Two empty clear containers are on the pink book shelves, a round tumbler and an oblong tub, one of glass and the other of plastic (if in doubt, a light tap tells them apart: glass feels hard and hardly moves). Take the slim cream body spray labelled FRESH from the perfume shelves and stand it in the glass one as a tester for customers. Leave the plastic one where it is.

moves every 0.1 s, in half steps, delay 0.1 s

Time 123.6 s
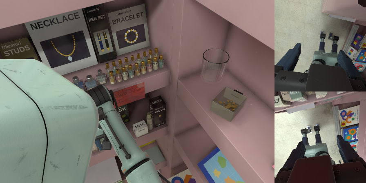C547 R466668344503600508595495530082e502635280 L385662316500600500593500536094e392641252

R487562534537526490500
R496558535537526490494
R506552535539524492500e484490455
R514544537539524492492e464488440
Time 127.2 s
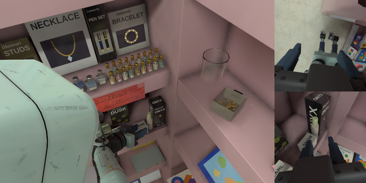C547 R491695378561545566579478442040e487636279 L385662316500600500593500536094e392641252

R511478536538508502500e536508546
R508472531538506505500e534508537
R504470526535504507500e530506528
R503474518528502505500e523504518
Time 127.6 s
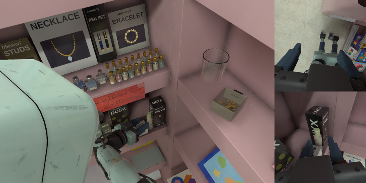C547 R493691383563531571576494436040e492637286 L385662316500600500593500536094e392641252

R501482512518500504500e515502511
Re508500504
R500498503503500500500
R500500500
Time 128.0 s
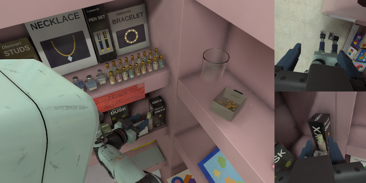C547 R493689385563526574576500435040e494638288 L385662316500600500593500536094e392641252

hold
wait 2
Re485498489
Re465498479
R500500500e446496470
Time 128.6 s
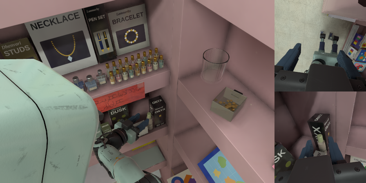C547 R493689385563526573576500435040e492637286 L385662316500600500593500536094e392641252

Re435498465
Re426502462
Re420508461
Re416514462
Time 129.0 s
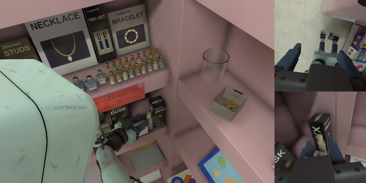C547 R493689385563526573576500435040e480638280 L385662316500600500593500536094e392641252

Re415520465
Re415526468
Re435524475
hold
